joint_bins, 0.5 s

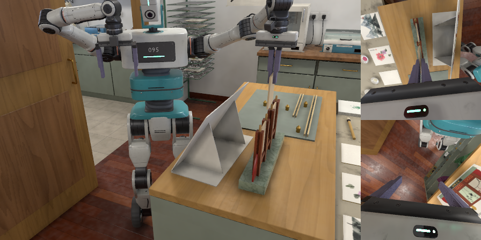R joints 131 38 -96 110 -53 97 -107, 346 -135 327, 0 0 -100, 0 100 0, 128. L joints 117 38 -97 38 -85 113 -29, 555 439 343, 0 0 -100, -48 -88 0, 5. Torso joints 393. Base. Camera 1552 88 663, -91 2 -42, 3 100 -3

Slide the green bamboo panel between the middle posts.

128 128 128 128 128 128 128 255 120 140 129 150 130 119 139 0 128 128 128 128
